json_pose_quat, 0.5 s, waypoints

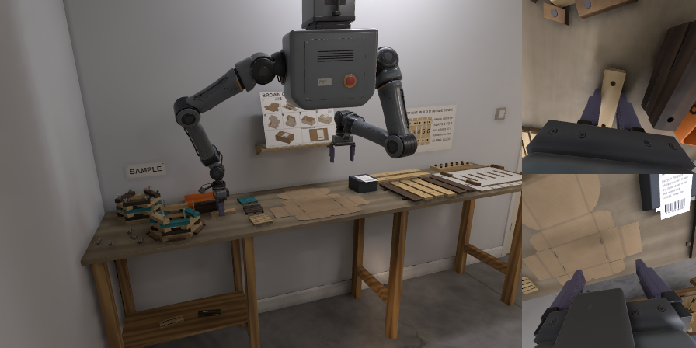R 263 -184 230, 0 0 -100, 0 -100 0, 94. L 246 447 15, 0 0 -100, 98 20 0, 29. Base. Camera -1219 447 620, 95 -14 -28, -15 -99 -5
{"right": {"position": [0.263, -0.184, 0.230], "rotation": [0.000, -1.000, 0.000, 0.000], "gripper": 0.094}, "left": {"position": [0.246, 0.447, 0.015], "rotation": [0.000, 0.632, 0.775, -0.001], "gripper": 0.029}, "base": [0.000, 0.000, 0.000]}

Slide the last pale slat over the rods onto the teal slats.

{"left": {"position": [0.228, 0.464, 0.140], "rotation": [0.001, 0.585, 0.811, 0.002], "gripper": 0.020}}
